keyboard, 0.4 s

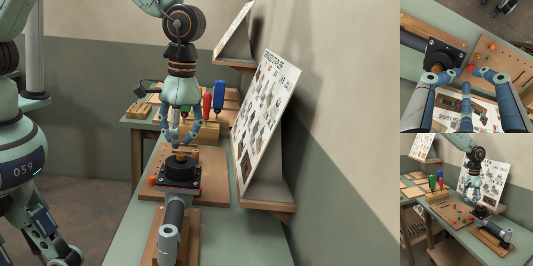R -30 274 646, -1 100 0, 13 0 99, 26, tips 0 -21 147, 18 10 147, -18 10 146. Base. Camera 466, 3 37 93, 100 -8 0

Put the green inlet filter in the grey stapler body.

> a11 f62 w58 e3 x12 thumb 0 6 -2 index -7 -4 -3 middle 6 -4 -3
